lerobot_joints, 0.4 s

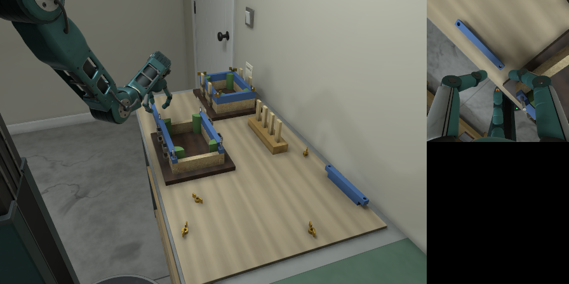R joints -49 21 83 41 -70 122, 339 434 131, 1 22 -97, 23 -95 -22, 46, tips 0 -31 153, 27 16 153, -27 16 152. Torso joints 836. Base. Camera 202 -697 709, 26 79 -56, 95 -32 -2
{"j1.pos": -49.1, "j2.pos": 20.9, "j3.pos": 82.6, "j4.pos": 41.2, "j5.pos": -70.0, "j6.pos": 121.8, "grip.pos": 31, "thumb_x.pos": 0.0, "thumb_y.pos": -31.3, "thumb_z.pos": 152.6, "index_x.pos": 27.3, "index_y.pos": 15.8, "index_z.pos": 152.9, "middle_x.pos": -26.9, "middle_y.pos": 15.5, "middle_z.pos": 152.3, "t1.pos": 836.1, "forward.pos": 0.0, "left.pos": 0.0, "turn_left.pos": 0.0}

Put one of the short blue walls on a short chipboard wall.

{"j1.pos": -53.4, "j2.pos": 29.6, "j3.pos": 57.4, "j4.pos": 49.3, "j5.pos": -59.5, "j6.pos": 96.7, "grip.pos": 31, "thumb_x.pos": 0.0, "thumb_y.pos": -31.4, "thumb_z.pos": 152.5, "index_x.pos": 27.2, "index_y.pos": 16.1, "index_z.pos": 152.8, "middle_x.pos": -26.8, "middle_y.pos": 15.9, "middle_z.pos": 152.2, "t1.pos": 836.1, "forward.pos": 0.0, "left.pos": 0.0, "turn_left.pos": 0.0}
